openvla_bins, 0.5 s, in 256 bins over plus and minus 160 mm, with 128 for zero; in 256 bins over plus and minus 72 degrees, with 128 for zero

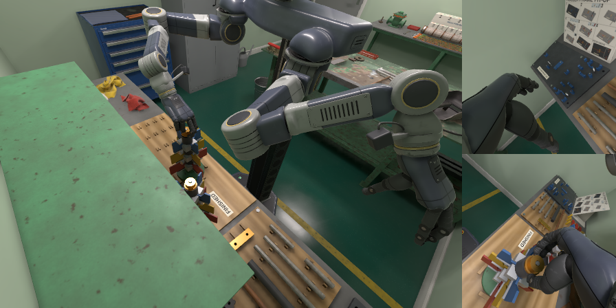R -166 -88 783, -7 67 74, 74 53 -41, 38, tips 15 20 125, 24 73 125, 7 74 126, -10 40 66, -21 39 59. L 325 118 425, -7 67 74, -51 -66 55, 96, tips 15 12 123, 21 -106 124, 4 -106 125, -13 -107 122, -28 -104 102. Base. Camera 791, 7 -67 -74

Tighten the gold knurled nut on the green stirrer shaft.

129 127 129 136 60 54 102 128 128 128 128 128 128 128 128 128 128 128 128 128 128 128 128 128 128 128 128 128 255 128 128 128 128 128 128 128 128 128 128 128 128 128 128 128 128 128 128
